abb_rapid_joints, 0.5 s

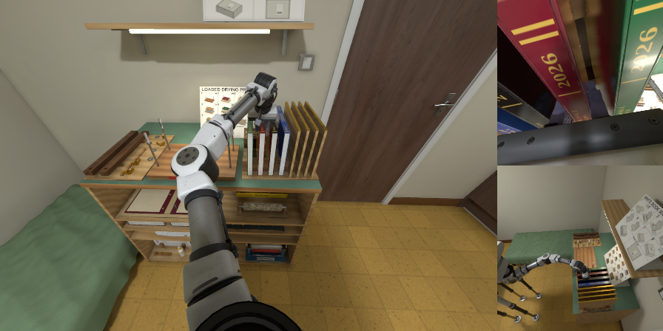R joints -26 98 74 62 -75 -88 -34, 962 -55 196, 41 0 -91, 1 100 0, 24. Torso joints 610. Base. Head 0 39. Camera 256 0 553, 78 0 -63, 0 -100 0
MoveAbsJ [-25.9,97.8,73.8,61.9,-75.1,-87.9,-34.3], vmax, fine, tool0;
g_MoveTo 23.7;
Set_torso [609.9];
Set_base [0.0,0.0,0.0];
Set_head [0.0,39.0];

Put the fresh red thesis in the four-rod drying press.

MoveAbsJ [-26.0,101.2,70.8,61.9,-76.5,-92.1,-34.2], vmax, fine, tool0;
g_MoveTo 0.2;
Set_base [0.2,0.1,0.0];
